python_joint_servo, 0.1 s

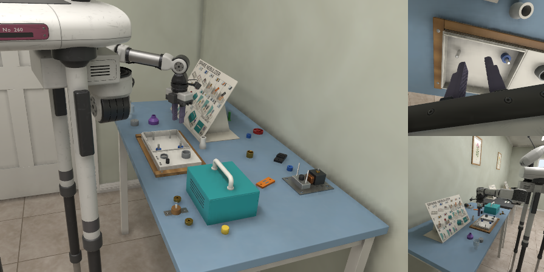R joints -92 105 85 130 76 85 128, 568 157 952, 0 1 -100, 25 -97 -1, 29. Torso joints 627. Base. Camera -89 -1033 1490, 50 76 -41, 85 -53 7
arm.servo_j([-1.608, 1.827, 1.481, 2.267, 1.324, 1.475, 2.225])
arm.gripper.move(0.029)
torso.move(0.627)
base.move(0.000, 0.000, 0.000)

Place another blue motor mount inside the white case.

arm.servo_j([-1.439, 1.837, 1.519, 2.227, 1.335, 1.452, 2.079])
